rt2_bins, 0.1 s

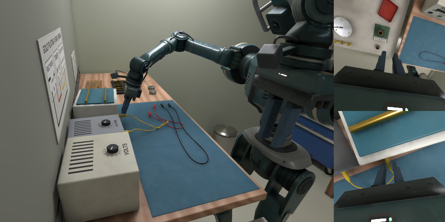R 576 -288 68, 31 -5 -95, -17 -99 0, 20. L 417 339 275, 9 0 -100, 0 -100 0, 20. Base. Camera 702 568 453, -33 -85 -41, -94 34 5

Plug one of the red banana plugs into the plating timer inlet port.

0 124 127 131 128 128 114 209 128 128 128 128 128 128 209 128 128 128
